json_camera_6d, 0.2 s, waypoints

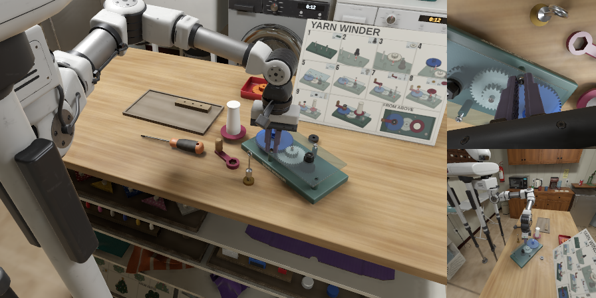R 124 -6 907, 1 76 65, -97 -15 19, 9. Base. Camera 1470, -1 -77 -64
{"arm": {"position": [0.124, -0.006, 0.907], "rotation": [-0.246, 0.627, -0.739, -0.969, -0.154, 0.192], "gripper": 0.009}, "base": [0.000, 0.000, 0.000]}

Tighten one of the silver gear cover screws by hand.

{"arm": {"position": [0.124, -0.006, 0.906], "rotation": [-0.679, 0.480, -0.555, -0.734, -0.435, 0.522], "gripper": 0.007}, "base": [0.000, 0.000, 0.000]}
